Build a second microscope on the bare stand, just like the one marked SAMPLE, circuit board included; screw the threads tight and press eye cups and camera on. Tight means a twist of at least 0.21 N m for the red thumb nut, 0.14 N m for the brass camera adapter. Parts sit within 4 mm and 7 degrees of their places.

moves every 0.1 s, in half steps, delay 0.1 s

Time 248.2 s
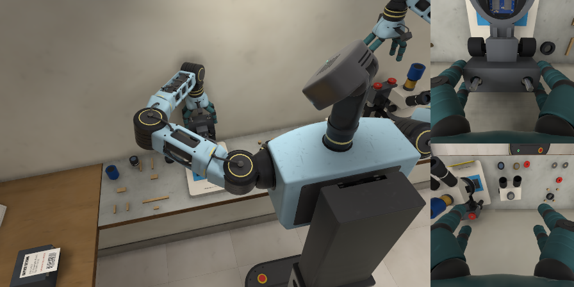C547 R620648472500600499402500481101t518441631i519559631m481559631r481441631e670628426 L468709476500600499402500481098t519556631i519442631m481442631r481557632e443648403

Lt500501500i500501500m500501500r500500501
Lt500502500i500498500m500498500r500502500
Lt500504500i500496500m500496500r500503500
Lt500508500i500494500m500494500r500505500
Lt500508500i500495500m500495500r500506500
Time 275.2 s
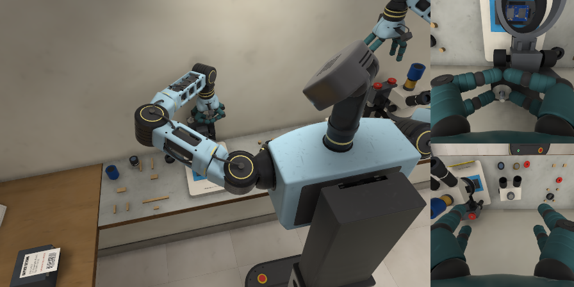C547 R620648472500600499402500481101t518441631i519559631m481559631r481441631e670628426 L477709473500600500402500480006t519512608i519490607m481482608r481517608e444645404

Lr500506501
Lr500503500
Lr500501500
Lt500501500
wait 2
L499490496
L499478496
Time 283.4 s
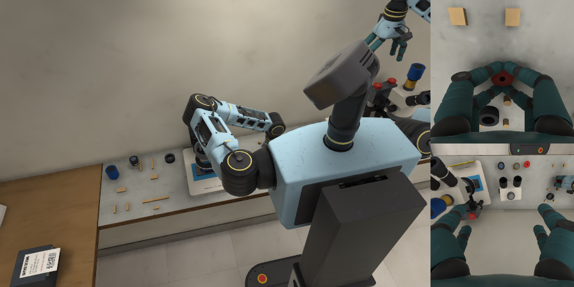C547 R620648472500600499402500481101t518441631i519559631m481559631r481441631e670628426 L537754454500600500402500481000t519508628i519495628m481495628r481504628e474661433

Lt499496499i500506498m500506498r500494497
hold
Lt499497499i500504498m500504499r500496498
Lt499499500i500503499m500502499r500498499
Lt499500500i500501500m500499500r500500501
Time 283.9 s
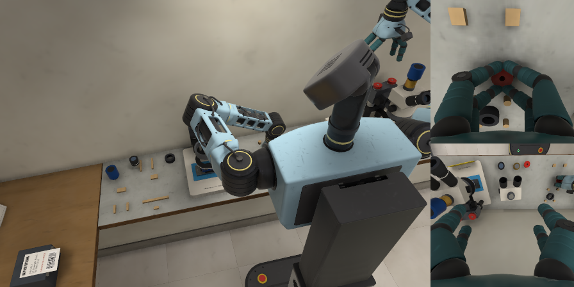C547 R620648472500600499402500481101t518441631i519559631m481559631r481441631e670628426 L537754454500600500402500481000t519508629i519494629m481495628r481505629e474661433

L499492498t499501500i500501500r500501500
L499482496i500499500m500498501r500501500
L499468498t499501500i500499500m500497501r500501500
L497456497t499500501i500501500m500498501
L494438500t499499500i500503499m500501500r500497499e486464492
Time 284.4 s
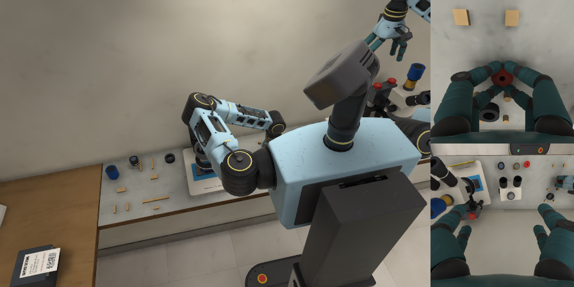C547 R620648472500600499402500481101t518441631i519559631m481559631r481441631e670628426 L537751454500600500402500481002t519509629i519492630m481494629r481507629e474660433

L488422502500498500500t499498499i500505498m500502499e481454488
L477404506499496498500i500504498m500501500e469448479
L464390511498494501500t500499500i500502499m500500501r500499500e459442470
L447388518498494501500t500500501i500501500m500499501
L432388523498492501500m500498501r500499500
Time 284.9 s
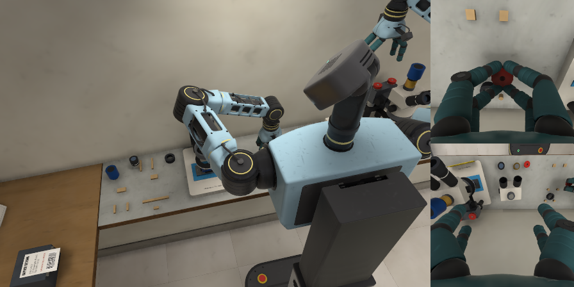C547 R620648472500600499402500481101t518441631i519559631m481559631r481441631e670628426 L533734456500600500402500479002t519509630i519492630m481494629r481508630e469651429

L421394527500492500500i500501500r500501500
L411402531500490500500t499501500i500500499m500497501
L404410534500492500500i500499500m500497501
L398416536498490501500e456476450
L393422540498490501500m500497501r500501500e461478453
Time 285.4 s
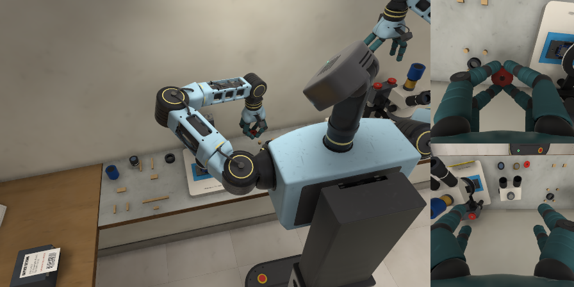C547 R620648472500600499402500481101t518441631i519559631m481559631r481441631e670628426 L517713462501600500404501473003t519509630i519491630m481493629r481508630e457643419

L391428540499490503500m500497501
L387434542501490502500r500501501
L385440540501492502500m500497501
L383446541501492502500r500501501
L385456540
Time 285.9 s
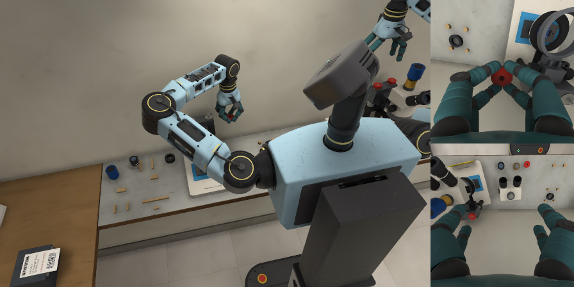C547 R620648472500600500402500481101t518441631i519559631m481559631r481441631e670628426 L495699471501600500406501467004t519510630i519490630m481492630r481509630e449640410

L398474536499494503500
L415492529r500501500e496504495
L441506520e500502500
L466514511501498502500t500501500
L484512504
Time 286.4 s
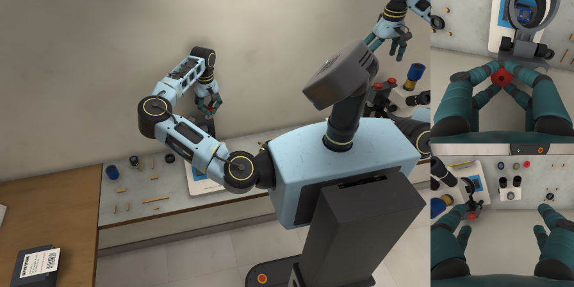C547 R620648472500600500402500481101t518441631i519559631m481559631r481441631e670628426 L477696477500600499407500464004t519510630i519490630m481492630r481509630e447641407

L494508500
Li500501500m500499500r500499500
Lt500498500i500503499m500501500r500497499
Lt500497499i500505498m500502499r500496498
hold
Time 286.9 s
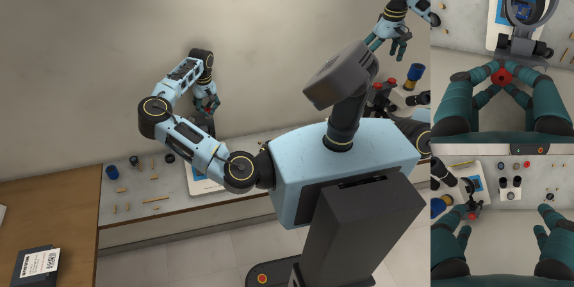C547 R620648472500600500402500481101t518441631i519559631m481559631r481441631e670628426 L476697478500600500407500464005t519510630i519490631m481492630r481509630e447641407

L501500497t499499500i500502499m500501500r500499500
L500504496t499500500m500499500
L502506495498500501500i500501500m500499501r500500501
L500510496m500499501
L501510497m500499501
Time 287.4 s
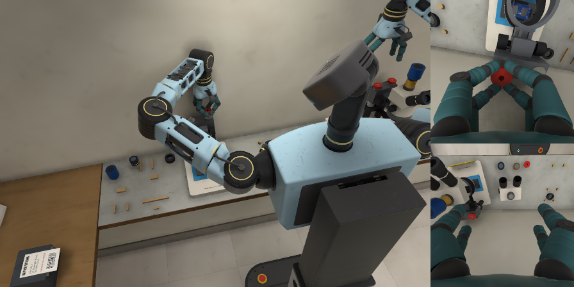C547 R620648472500600500402500481101t518441631i519559631m481559631r481441631e670628426 L476698478500600499407499464005t519510630i519490631m481492630r481509631e447642407

L501510497t500500501i500501500r500501500
L501508497t500501500m500499500
L501508497
L499510498
L499510498
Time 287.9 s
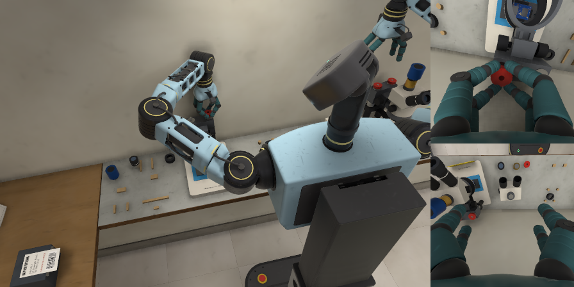C547 R620648472500600499402500481101t518441631i519559631m481559631r481441631e670628426 L476700478500600499407499464005t519511631i519490631m481492630r481510631e447642407

L499510498m500498501
L501508497
hold
L499504498i500500499
L499500498
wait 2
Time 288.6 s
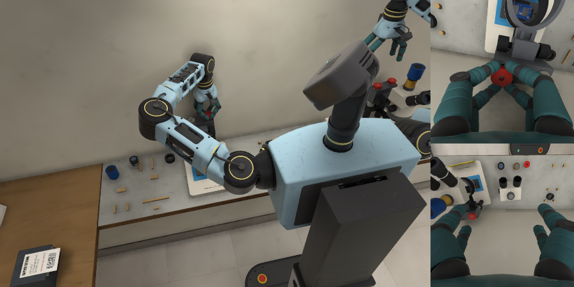C547 R620648472500600500402500481101t518441631i519559631m481559631r481441631e670628426 L476702478500600499407499464006t519511630i519490630m481491630r481510631e447643407

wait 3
L501500497506544500500t500498500i500503500m500502500r500497499
L501500497511588502500t500495498i500509497m500507497r500492496
L500500496511626502500t500490496i500516493m500514493r500485493e488508485
L500498496508638505500t500489495i500518492m500515492r500483492
L499498496503642508500t499491496i500515493m500513493r500486493
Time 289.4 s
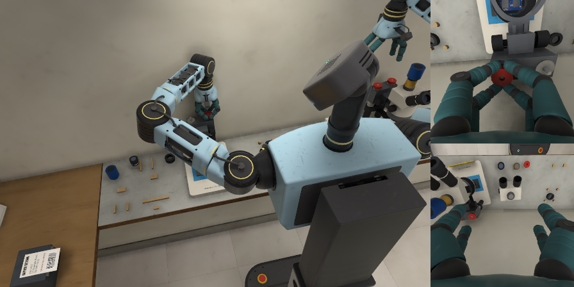C547 R620648472500600499402500481101t518441631i519559631m481559631r481441631e670628426 L476702478499600503400499500002t519509630i519491630m481493630r481508630e445644406

L499498498501642508500t499494498i500512495m500510495r500489495
L499498498500644506500t499496499i500509496m500507497r500491496e501502502
L499498498500644506500t499497499i500508497m500506497r500493497
L499498498500644506500t499500499i500504498m500502498r500497498
L499498498500628506500t499506501i500496500m500494501r500504500
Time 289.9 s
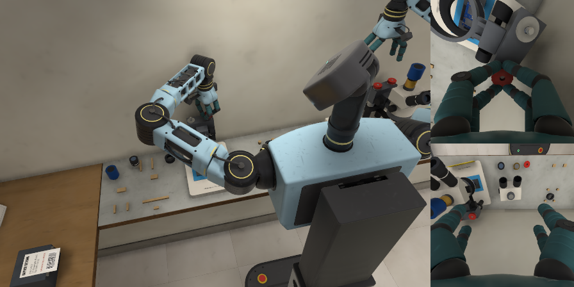C547 R620648472500600500402500481101t518441631i519559631m481559631r481441631e670628426 L477702478499600505438496578000t519508630i519492630m481494630r481508630e445645405

L499498498500552504500t499509501i500491501m500489501r500509501
L499498498502466499500t499509501i500491501m500489502r500510501e503494503
L499500496500398496500t500507501i500492501m500489502r500509501
L499500496502366493500t500503500i500495500m500493501r500504500
L499498496501358491500t500501500i500499500m500498500r500501500e503492503
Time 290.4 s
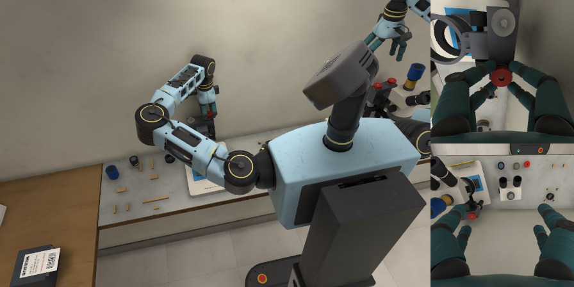C547 R620648472500600499402500481101t518441631i519559631m481559631r481441631e670628426 L476702478499600505477495597018t518517631i519484631m481484631r481516631e445646405

L499498498502356493500t500499500m500501500
L501498497502356493500
L501500497502354493500i500501500
L501500497501354491500e503492501
L499500498501354491500
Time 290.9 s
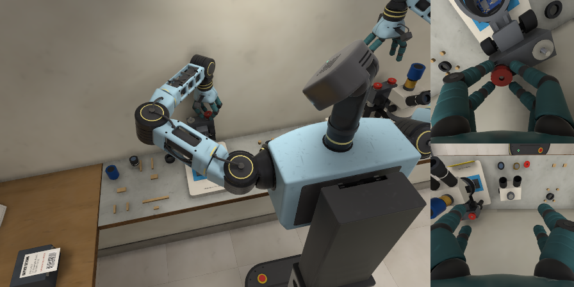C547 R620648472500600500402500481101t518441631i519559631m481559631r481441631e670628426 L476702478499600505406497534021t518518631i519481631m481481631r481519631e445645405

L499498498501356491500
L501498497502356493500
L501498497502356493500e506490504
L501500497502356493500
L499498498501354491500
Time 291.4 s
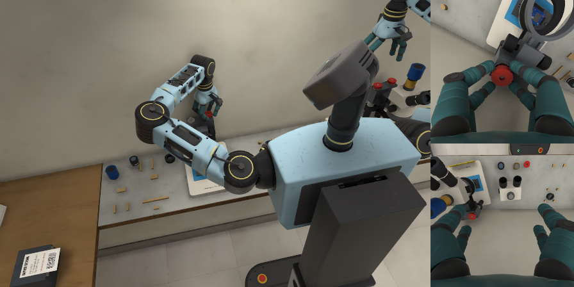C547 R620648472500600500402500481101t518441631i519559631m481559631r481441631e670628426 L476702478499600505422503438020t518518631i519482631m481482631r481519631e445643405

L499498496501354491500t500495500i500505500m500506500r500495500e503492501
L499498496501354491500
L499500496502370493500t500495500i500505500m500506500r500495500
L499500498501446497500t500499500i500504500m500504500r500495500
L499500498501534502500t500488494i500518492m500518491r500482492e501502502
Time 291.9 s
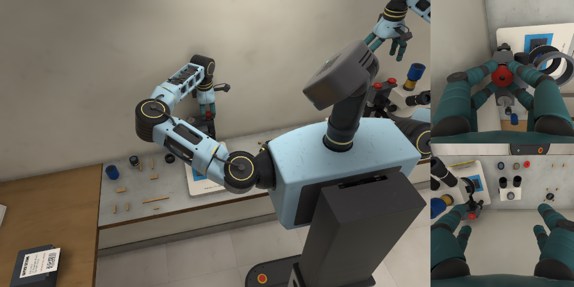C547 R620648472500600500402500481101t518441631i519559631m481559631r481441631e670628426 L476702477499600505521505402012t519514631i519486631m481487631r481514631e446642405

L499500498500602506500t500477488i500532481m500532480r500468481
L499498498500634506500t500480489r500471482e501502502
L501496497498642507500t499483491
L500496496498644507500m500524484r500475484
L500496496499646509500t498487493i500524485m500521486r500477486e501506504
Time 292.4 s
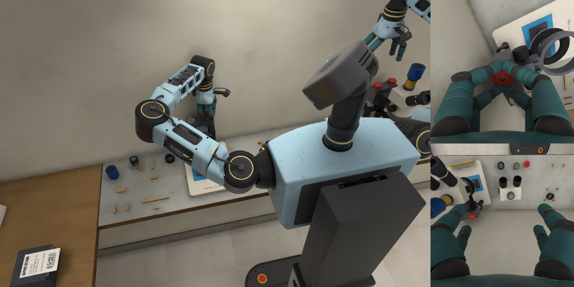C547 R620648472500600499402500481101t518441631i519559631m481559631r481441631e670628426 L476702478499600505478505403000t520505628i519493629m481496628r481506628e445642405

L499496496501646508500t499489495i500522487m500519489r500480488
L499496496501646508500t499491496i500519489m500516490r500482490
L499496496499644509500t498492497i500517491m500515492r500484492e501504504
L499496496499644509500t498493497i500515492m500513493r500486493
L499496496499646509500t498494498i500513494m500511494r500488494
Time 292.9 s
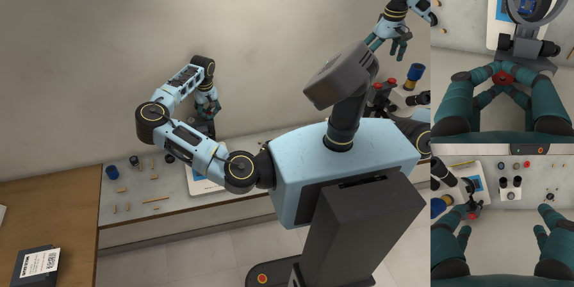C547 R620648472500600499402500481101t518441631i519559631m481559631r481441631e670628426 L477702478500600505403501477000t520505628i519493629m481496629r481507629e445644405

L497498497501646508500t499496499i500511496m500508496r500490496e501502504
L497498497501646508500t499497499i500508497m500506497r500493497
L497498497501644508500t499499500i500507498m500503498r500495498
L497498499500644506500t499500500i500506498m500502499r500496498
L497498499500644506500t499502501i500502499m500499500r500499499e501502504
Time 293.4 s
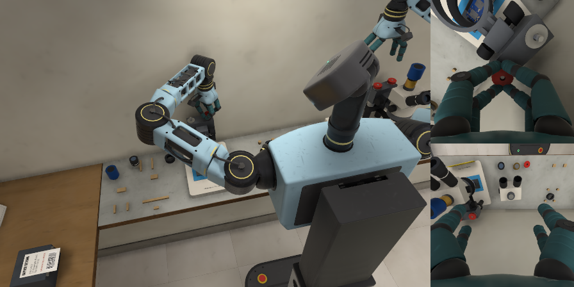C547 R620648472500600500402500481101t518441631i519559631m481559631r481441631e670628426 L477702478499600505429496571000t520506629i519491630m481495629r481508630e445645405

L497498499500630506500t499507501i500496500m500493501r500505500
L497500499501556504500t499511501i500492500m500489501r500510501
L497500499502468499500t499510501i500491501m500488501r500510501
L499500496500398496500t499507501i500492501m500489502r500508501
L499500496502366493500t499502500m500492501r500503500e503494501
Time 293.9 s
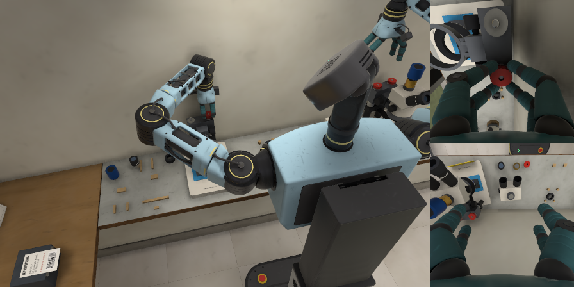C547 R620648472500600499402500481101t518441631i519559631m481559631r481441631e670628426 L476702478499600505485495599016t519516631i519485631m481486630r481515631e445646405

L500498496502358493500i500499500m500498500
L501498497502356493500m500501500
L501498497501356491500i500501500e503492503
L501500497501354491500
L499500498501354491500
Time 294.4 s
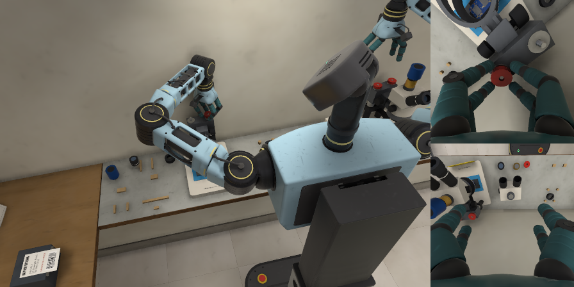C547 R620648472500600500402500481101t518441631i519559631m481559631r481441631e670628426 L476702478499600505410497544021t518518631i519481631m481481631r481518631e445645405

L499500498502354493500e503494501
L499498498502356493500
L501498497502356493500e506488504
L501498497501356491500
L501500497501356491500
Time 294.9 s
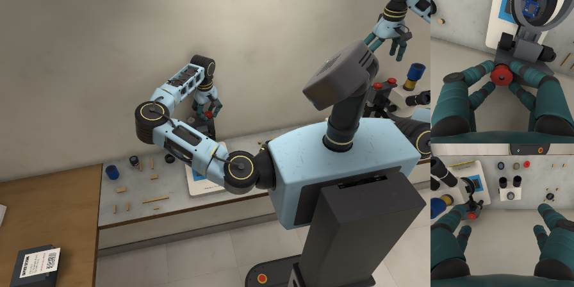C547 R620648472500600499402500481101t518441631i519559631m481559631r481441631e670628426 L476702478499600506416502446021t518518631i519482631m481482631r481518631e445644405

L499498498501354491500e503492501
L499498496502354493500t500496500i500505500m500505500r500496500
L499498496502354493500
L501500497502364493500t500496500i500505500m500505500r500496500e505490502
L501500497502400495500t500501500i500505500m500505500r500496500
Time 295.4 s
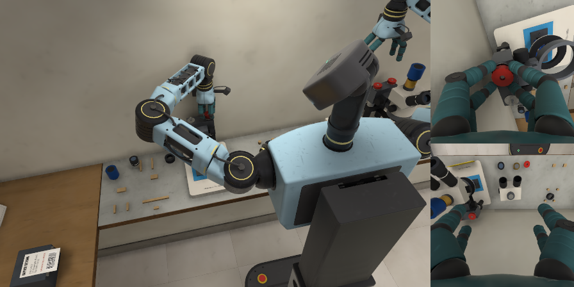C547 R620648472500600500402500481101t518441631i519559631m481559631r481441631e670628426 L476702478499600505492505400017t518516631i519484631m481484631r481517631e446642405

Li500501500r500496500
Lt500494498i500509496m500509496r500492497
Lt500481492i500527485m500526485r500475486
Lt500471483i500539470m500538470r500462471
L501496497500500500500t500478488i500534476m500532477r500467477
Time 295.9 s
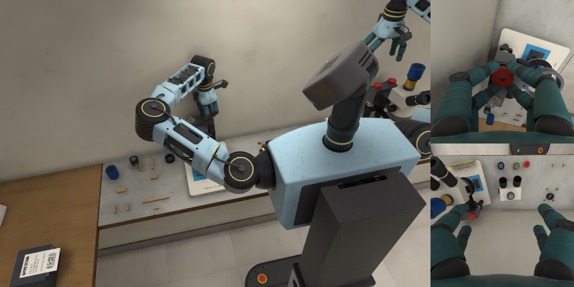C547 R620648472500600499402500481101t518441631i519559631m481559631r481441631e670628426 L476702478499600505544505410008t518513630i519489630m481491630r481512630e446641405

L500494496500524500500t499484492i500526483m500524484r500477486
L502492495499568503500t499485493i500525485m500521486r500480488
L502492495498610505500t499486493i500524485m500520487r500480488
L502492495498634507500e501504504
L502492495499642509500t498486493i500526484m500521486r500479487e501502504
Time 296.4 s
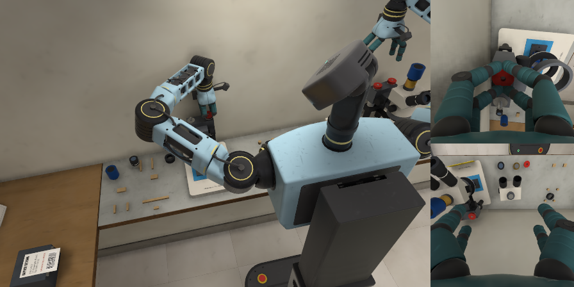C547 R620648472500600499402500481101t518441631i519559631m481559631r481441631e670628426 L476702478499600505517505402000t520506628i519493629m481497628r481505627e445642404

L502492495501644508500e501502504
L502492495499646509500t498487493i500525485m500520487r500479488e502504506
L502494495499646509500t498488494i500523487m500518489r500481489e501504504
L500494494499646509500t498490496i500520489m500515491r500484491
L500494494499646509500t498492497i500518491m500513493r500486493
